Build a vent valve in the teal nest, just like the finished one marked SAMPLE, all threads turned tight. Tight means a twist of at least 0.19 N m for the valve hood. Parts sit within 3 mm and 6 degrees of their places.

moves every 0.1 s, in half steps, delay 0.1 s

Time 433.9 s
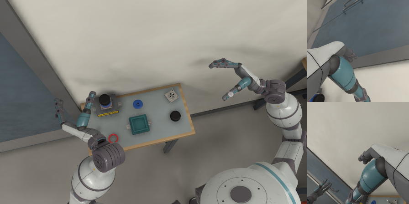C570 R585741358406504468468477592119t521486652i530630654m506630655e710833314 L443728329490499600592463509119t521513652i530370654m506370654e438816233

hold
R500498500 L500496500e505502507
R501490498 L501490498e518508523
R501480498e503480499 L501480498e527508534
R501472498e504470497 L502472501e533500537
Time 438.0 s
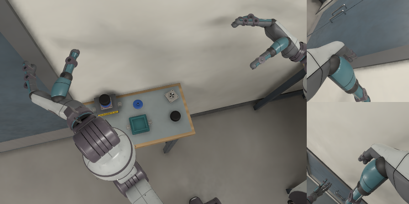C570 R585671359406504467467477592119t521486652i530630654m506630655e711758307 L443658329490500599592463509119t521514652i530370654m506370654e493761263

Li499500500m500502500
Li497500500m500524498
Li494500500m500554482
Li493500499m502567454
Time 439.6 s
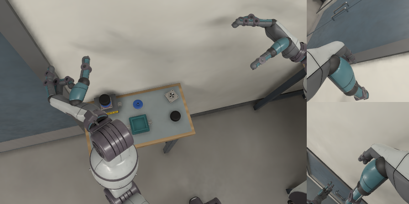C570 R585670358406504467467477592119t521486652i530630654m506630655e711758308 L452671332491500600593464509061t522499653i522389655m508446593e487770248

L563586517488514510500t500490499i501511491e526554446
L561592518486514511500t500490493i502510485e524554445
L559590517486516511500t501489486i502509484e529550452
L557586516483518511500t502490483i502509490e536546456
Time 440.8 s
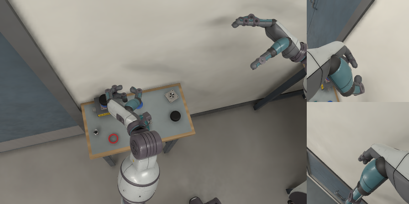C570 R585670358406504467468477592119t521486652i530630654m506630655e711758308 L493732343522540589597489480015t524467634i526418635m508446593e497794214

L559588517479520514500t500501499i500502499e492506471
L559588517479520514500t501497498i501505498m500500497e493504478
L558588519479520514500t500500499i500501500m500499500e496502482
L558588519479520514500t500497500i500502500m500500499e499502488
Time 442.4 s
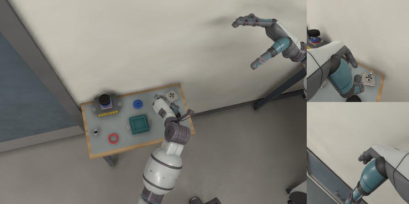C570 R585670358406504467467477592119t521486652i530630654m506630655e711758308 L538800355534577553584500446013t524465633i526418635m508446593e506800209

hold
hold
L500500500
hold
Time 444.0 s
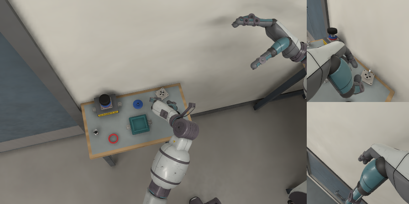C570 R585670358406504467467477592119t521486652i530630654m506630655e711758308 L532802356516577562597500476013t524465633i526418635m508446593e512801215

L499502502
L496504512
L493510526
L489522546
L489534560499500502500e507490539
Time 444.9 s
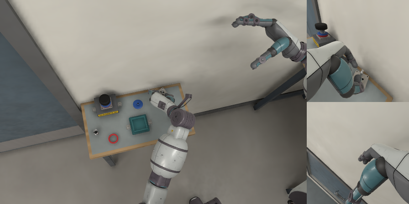C570 R585670359406504468468477592119t521486652i530630654m506630655e711758308 L530810370515578561597500475013t524465633i526418635m508446593e514798224

L505522516
L501514512i500502499m500500499
Lt500500501i500501500
Lt500497500i500503500
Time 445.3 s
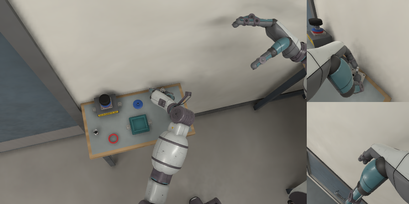C570 R585670358406504468468477592119t521486652i530630654m506630655e711758308 L531815374515578561597500475010t524463633i526420635m508446593e516798226

L500500500t500500499i500501500
Lt500500499m500500501
Lt500498500i500503500
Lt500496501i500504501
hold
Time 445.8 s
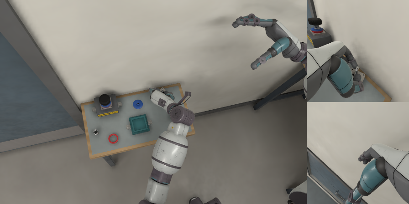C570 R585670358406504468468477592119t521486652i530630654m506630655e711758308 L531815374515578561597500475008t524463633i526422635m508446593e516798226

Lt500496500i501505500
Lt500497500i501505500
Lt500497500i501505500
Lt500497500i501505500
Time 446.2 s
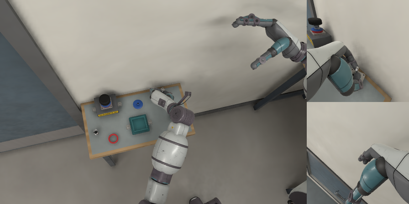C570 R585670358406504467467477592119t521486652i530630654m506630655e711758308 L531815374515578561597500475001t524458633i527428636m508446593e516798226

Lt500502500i500505500
Lt500500499i500501499
Lt500498498i500502498m500500498
Lt501494497i501503497m500501496
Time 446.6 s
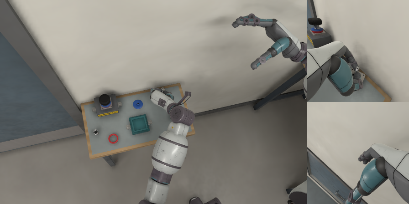C570 R585670358406504467467477592119t521486652i530630654m506630655e711758308 L531815374515578561597500475000t524458634i527432636m508446593e516798226

hold
Lt501494498i501504498m500500496
Lt500495499m501500496
Lm501500496
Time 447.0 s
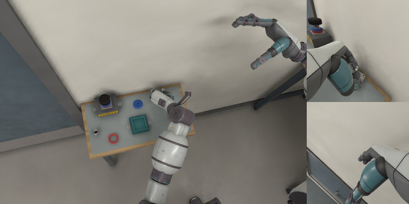C570 R585670358406504467467477592119t521486652i530630654m506630655e711758308 L531815374515578561597500475000t524455632i528432635m508446588e516798226

Li500505498m500500496
L498494495m500500496
L491484486
L479478471500504500500m500500496
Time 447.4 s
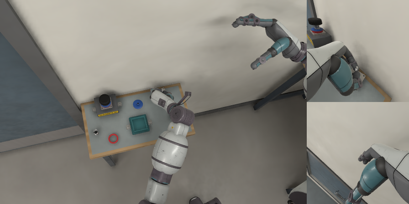C570 R585670358406504467468477592119t521486652i530630654m506630655e711758308 L531815374515578561597500475000t524455633i527432635m509446584e516798226

L464474452500510500500e450498454
L453476435500516500500e426494430
L442478425501524498500t502495498m500498498e409486414
L439484419499528497500e400478403
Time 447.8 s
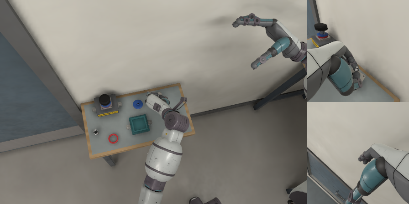C570 R585670359406504467468477592119t521486652i530630654m506630655e711758307 L525810365519578560595501469000t524455633i527432635m509446580e507798217

L437486418500532500500e395466398
L439488419500532500500e397456399
L438492420501528498500e403448400
L444498426499522497500e421448409
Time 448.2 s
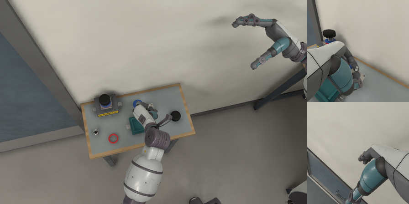C570 R585670358406504468468477592119t521486652i530630654m506630655e711758308 L512807348531578555587501450000t524455633i527432635m509444579e486792196

L454500438500514500500e442456425
L467504456
L483512473
L490508488
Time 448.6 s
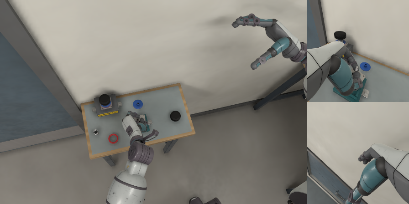C570 R585670358406504468467477592119t521486652i530630654m506630655e711758307 L503807334537578551581501441000t524455633i527432635m509444579e473783180

hold
L498502499498500499500
hold
hold
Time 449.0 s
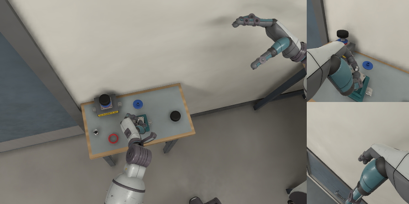C570 R585670358406504468468477592119t521486652i530630654m506630655e711758308 L502808333537578551581500441000t524455633i527432635m509444579e473783178

L503500499500498500500
L504502497500494500500
L504504497500494500500
L503506499
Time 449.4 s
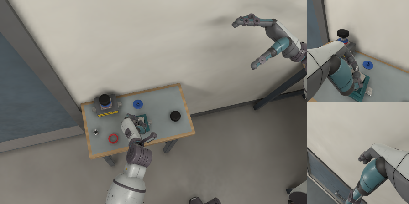C570 R585670358406504467467477592119t521486652i530630654m506630655e711758308 L502809333536578551582500442000t524455633i527432635m509444579e474784178

L502508501
L500510500
L500510500
L500510500
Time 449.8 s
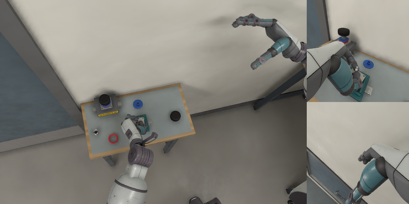C570 R585670358406504468468477592119t521486652i530630654m506630655e711758308 L502810333536578552583500444000t524455633i527432635m509444579e475785178

L500510500
L500510500
L500510500
hold
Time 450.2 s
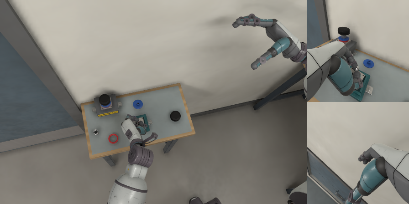C570 R585670358406504468468477592119t521486652i530630654m506630655e711758307 L502812333535578552583500444000t525455633i528432635m509444579e476785178

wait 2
Lt500498499i500502499
L500502500t499500500i500501500
L500500500t500501500i500499500
hold
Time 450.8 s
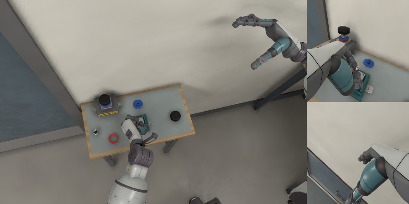C570 R585670358406504467468477592119t521486652i530630654m506630655e711758307 L502812333535578552583500444000t525456633i527432635m509444579e476785178

Lt500501500i500499500
Lt500501500i500499500
Lt500505501i499494500m500500501
Lt500507501i499491500m500501506
Lt500505500i499493500m500502509
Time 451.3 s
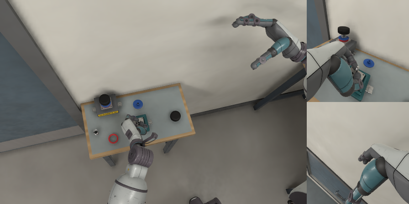C570 R585670358406504467468477592119t521486652i530630654m506630655e711758308 L502812333535578552583500444003t525459633i527428635m509444579e476785178

Lt500501499m500502509
Lt500498499m500500507
L497500496t500501500i500498500m500499505
L489494486t499505500i499494500m500499504
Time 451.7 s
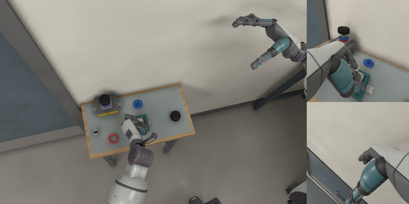C570 R585670358406504467468477592119t521486652i530630654m506630655e711758308 L502812333535578552583500444007t525462633i526422635m509446590e476785178

L479488471500496500500t500509502i499491500
L463484449500488500500t500510502i499490500e485482451
L450488431500478500500t500509501i499489502e490484436
L443490423498470499500t499509503i498491504e504492432
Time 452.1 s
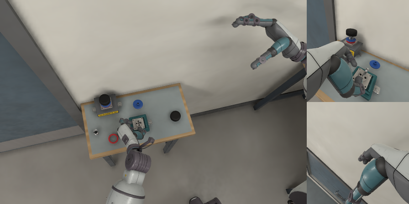C570 R585670359406504467467477592119t521486652i530630654m506630655e711758307 L496810325532578554586500449022t524471635i525412635m509446593e474783172

L444496421497464501500e515500436
L441496422497462501500e518500439
L443500423497462501500e518498444
L445500428497468501500e512492447
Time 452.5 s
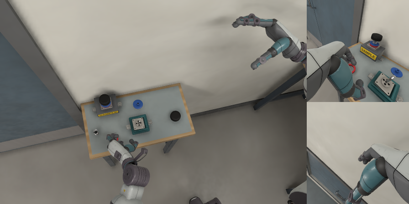C570 R585670358406504467468477592119t521486652i530630654m506630655e711758308 L483808308518578560596499472033t523478637i524405639m509446593e475782158

L452500437496476503500e504488453
L465500455e496484464
L480500474499496502500e494486477
L490500488500498500500
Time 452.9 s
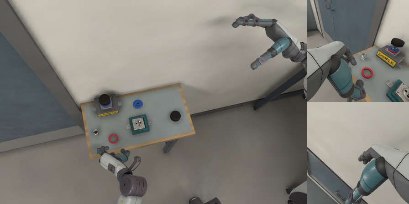C570 R585670358406504468468477592119t521486652i530630654m506630655e711758308 L474808296509579561599500485033t523479637i523405639m509446593e476778147

hold
hold
hold
L510496512499504502500t501498496i501502497
L518492525497510501500t500494496i501506496
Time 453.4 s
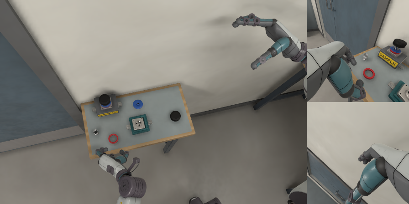C570 R585670358406504467468477592119t521486652i530630654m506630655e711758308 L473808296509579561599500486033t523479637i523405639m509446593e476778146

L528486542497520501500t500491497i501509497
L534484552497528501500t500489499i501510499e470488541
L538486556495536502500i501506500
L538490556495538502500i501505500
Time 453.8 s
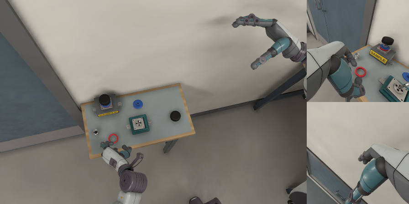C570 R585670358406504468468477592119t521486652i530630654m506630655e711758308 L480805305517581557595501470018t524468634i525415636m509446593e471777155

L540492557495540502500t500501500
L544496559495540502500t500501500
L546502564496538503500t500499500e475488561
L549512566497534501500t500500499i500502499
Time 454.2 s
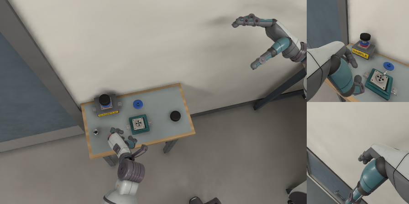C570 R585670358406504467467477592119t521486652i530630654m506630655e711758308 L490804317530583546583501445014t524467634i526418636m509446593e465774168

L546518560498522499500t500499500i500500499
L539520550498510499500t500499500
L534522538i500499500
L525520529i500501501
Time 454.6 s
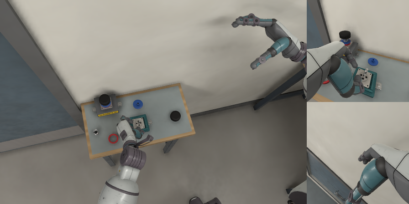C570 R585670359406504468467477592119t521486652i530630654m506630655e711758308 L498808327536584540575500434013t524466633i526419635m509446593e467777177

L518518518t500496500i500504501
L510510512t500499499i500501500
Lt500496498i500503498m500500497
L501502503t500499500i500502500m499500500
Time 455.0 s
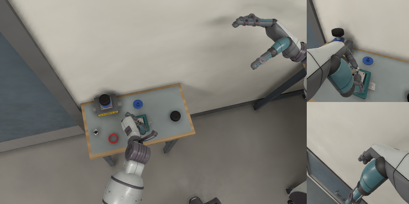C570 R585670358406504468468477592119t521486652i530630654m506630655e711758308 L502811332536584540575500434009t524463633i526421636m509446593e470781182

Lt500501500i500501500
Lt501500500i500502500m500500499
Lt500499500i500502500m500500501
Lt500496501i501504501
Lt500496501i501504501
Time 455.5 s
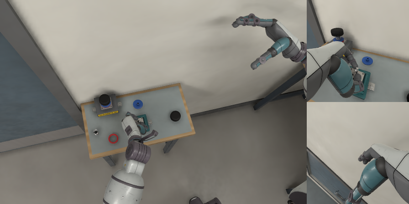C570 R585670358406504468468477592119t521486652i530630654m506630655e711758308 L503811332536584540575500434007t525462633i526423635m508446591e471781182

Lt500496500i501505500
Lt500496500i500505500
Li500505500
Lt500501500i500505500
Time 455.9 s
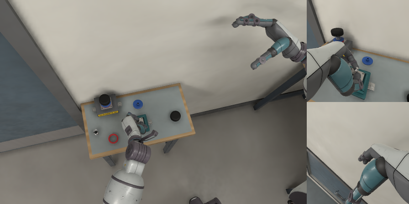C570 R585670358406504467467477592119t521486652i530630654m506630655e711758308 L503811332536584540575500434000t524458633i527429636m508446593e471781182

Lt500501500i500501500
L500500500t500498499i500502499m500500499
Lt500496498i500503498m501501496
Li500502498
Lt500497499i500503499m500500496
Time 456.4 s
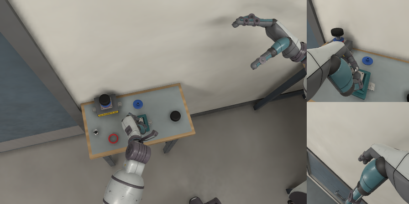C570 R585670358406504467467477592119t521486652i530630654m506630655e711758308 L503811332536584540575500434000t524457633i527432636m508446592e471781182

Lm500500496
Lm500500496
Lt501497499m500500496
Li501503498
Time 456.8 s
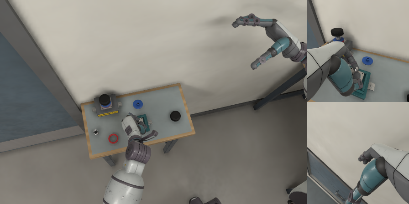C570 R585670358406504467468477592119t521486652i530630654m506630655e711758308 L503811332536584540575500434000t524456633i527433636m509446586e471781182

L498498499502500496500t501496499m500499498
L498494499502500492500m500499498e492492494
L496492500503498490500m500499498e490492493
L495492502504498488500m500499498
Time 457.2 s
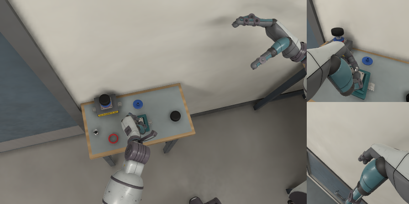C570 R585670358406504467467477592119t521486652i530630654m506630655e711758308 L503811332538583541575498434000t524456633i528433635m509446583e470781181

L497496501504500488500i500504498
L496494503504500488500m500500499
L497498501503498490500t501496498m500500498
L499500502t501495498i501505498
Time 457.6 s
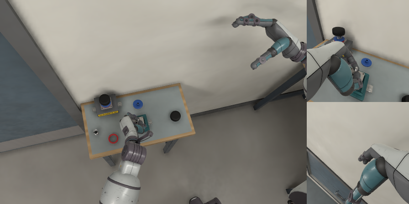C570 R585670358406504468468477592119t521486652i530630654m506630655e711758308 L502809333544579543575494434000t524456633i527433635m509445581e469780180

Li501506497
Lm500500499
Lt501494498
L501500498
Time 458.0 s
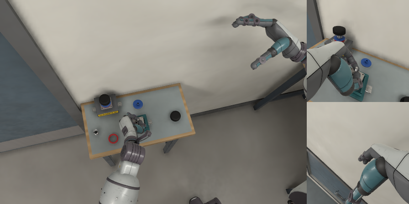C570 R585670358406504468468477592119t521486652i530630654m506630655e711758308 L502809333546577544576493435000t524455633i528433635m509445579e470780180

L504500497501494503500
L506500497503492504500
L509502496503490504500
L506502497503492504500
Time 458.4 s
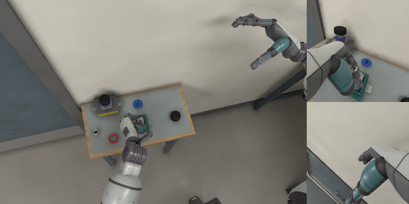C570 R585670358406504467467477592119t521486652i530630654m506630655e711758308 L502810333543577546578494437000t524455633i528433635m509445579e471782179

L504508497
L502510501
L499512502
L500510500
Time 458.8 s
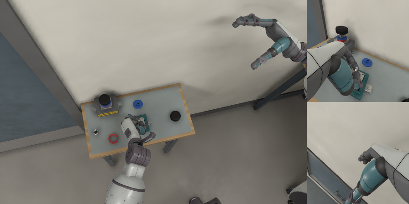C570 R585670358406504468468477592119t521486652i530630654m506630655e711758308 L503811333540577549580496440000t524455633i528433635m509445579e474784178

L500506500
L500504500
hold
hold
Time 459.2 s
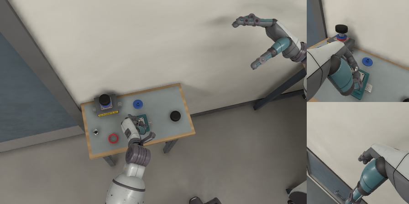C570 R585670358406504468468477592119t521486652i530630654m506630655e711758308 L503812333540577549580496440000t524455633i528433635m509445579e475785178

Lt501496499i501504498
L500500500t500499500i500501500
Lt500501500i500499500
hold
L500500500t500501500
Lt500501500i500499500
Lt500503500i500497500
Lt500508501i499491499m500501504
Lt500506500i499491499m500501508
Lt500503500i499494500m500502509
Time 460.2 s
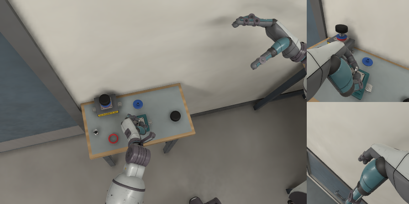C570 R585670358406504467467477592119t521486652i530630654m506630655e711758308 L503812333540577549580496440005t524461634i527426635m509445581e475785178

L497496494m500500508
L489490483t500502500i499497501m500500506
L475486467500494500500t500507501i499494500
L457486444499484502500t500509501i499491500m500499502e489484447
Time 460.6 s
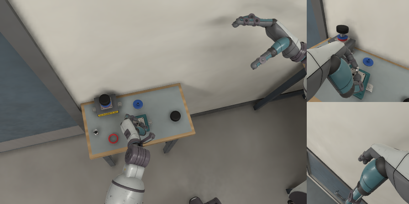C570 R585670359406504467468477592119t521486652i530630654m506630655e711758308 L502811331540577549580496440009t524463633i526422635m509446590e474784177

L445488428499472502500t500510501i499489500e498488434
L443490423498466504500t498511505i498489503m500500501e513498432
L447496425498462504500t499508503e523506438
L447498425498460504500t500504502e525508443
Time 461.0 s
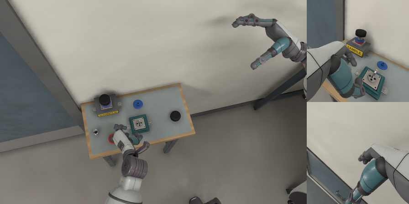C570 R585670358406504467467477592119t521486652i530630654m506630655e711758307 L491809318530578554589497455027t524474635i525410636m509445592e474782164

L446498427498462504500e521504446
L445498428498468504500e516496447
L451496438500476504500e507488452
L467498456498486504500e500486466
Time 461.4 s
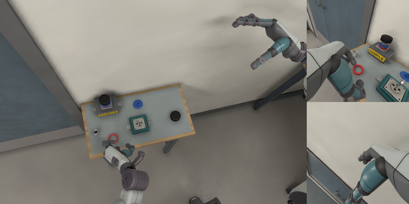C570 R585670358406504467468477592119t521486652i530630654m506630655e711758308 L479808302514579560598498480032t524479637i524406638m509446593e478782152

L482502475e495490479
hold
L498502499
hold
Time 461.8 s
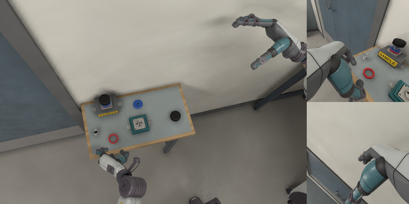C570 R585670358406504468468477592119t521486652i530630654m506630655e711758308 L474808296509580560599500485032t524478637i524406638m509446593e477779146

hold
L494506511
L489512526
L485524546
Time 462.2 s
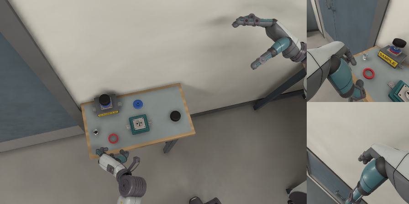C570 R585670358406504467467477592119t521486652i530630654m506630655e711758308 L473808297509580560599500486032t524478637i524406638m509446593e477780147

L483534559502500501500e510524550
L488538557e513524549
L495536545e514522539
L500534531e515520528
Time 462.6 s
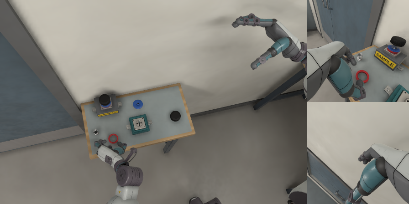C570 R585670359405504468468477592119t521486652i530630654m506630655e711758308 L470814308509579560599500485032t524478637i524406638m509446593e479784157

L501530521e514516521
L502522514e511510513
L502518510e507506508
L500508504
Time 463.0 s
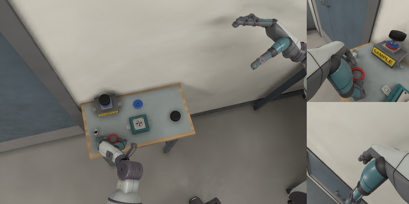C570 R585670358406504467468477592119t521486652i530630654m506630655e711758308 L470821313509579560599500486032t524478637i524406638m509446593e482788162

hold
hold
L500500500t500498496i500501497
Lt500495496i501505497
hold
